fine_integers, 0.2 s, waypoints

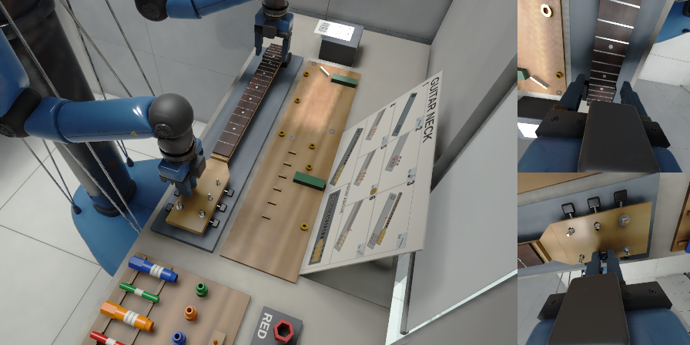R 360 -172 64, -1 0 -100, -1 -100 0, 15. L 392 320 81, 0 0 -100, -100 1 0, 68. Base. Camera 631 -537 742, -16 55 -82, 94 33 3
36028,-17246,6441,-31401,210,87,1518,39221,32006,8069,-22110,22290,23,6790,0,0,0

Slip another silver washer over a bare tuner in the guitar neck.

36039,-17244,5716,-31410,202,-15,1259,39243,32019,8072,-22080,22289,112,6790,1,75,0
